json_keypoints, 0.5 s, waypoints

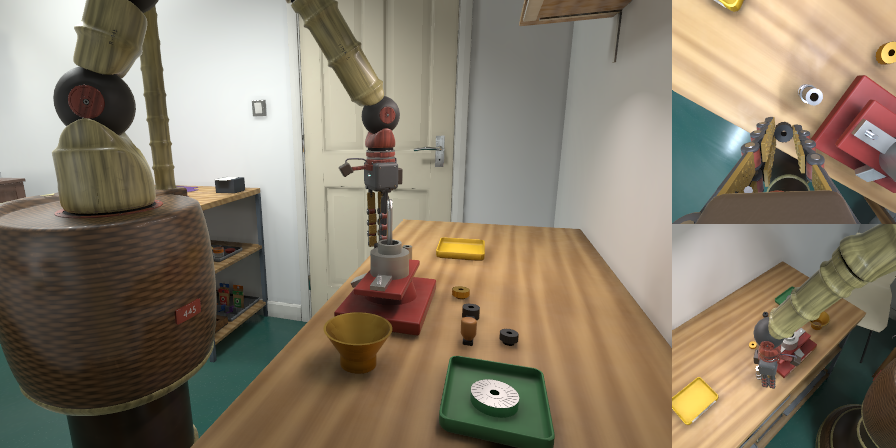R 449 361 85, 0 0 -100, 63 -78 0, 24. Base. Camera 755 -520 346, -42 88 -23, 91 42 -3
{"arm": {"points": [449.5, 361.6, 204.7, 435.5, 378.6, 84.7, 463.2, 344.1, 84.7]}, "base": [0.0, 0.0, 0.000]}

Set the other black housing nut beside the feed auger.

{"arm": {"points": [448.0, 364.8, 167.5, 446.8, 381.8, 47.5, 449.3, 346.8, 47.6]}, "base": [-0.2, 0.1, 0.000]}
